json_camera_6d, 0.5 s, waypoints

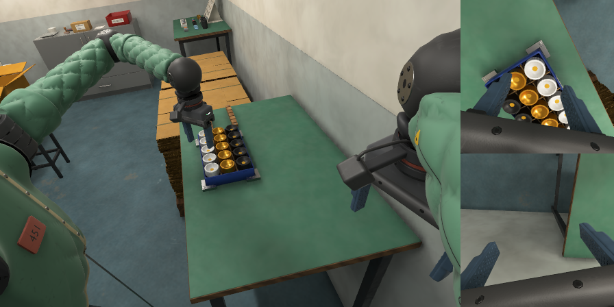R 219 104 350, 11 79 61, -44 -51 74, 110. L -92 -39 808, 12 79 60, -82 -27 51, 68. Base. Camera 638, -12 -79 -61
{"right": {"position": [0.219, 0.104, 0.350], "rotation": [-0.892, 0.351, -0.287, -0.438, -0.507, 0.742], "gripper": 0.110}, "left": {"position": [-0.092, -0.039, 0.808], "rotation": [-0.564, 0.556, -0.611, -0.817, -0.267, 0.511], "gripper": 0.068}, "base": [0.000, 0.000, 0.000]}

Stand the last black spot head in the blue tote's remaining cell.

{"done": true}
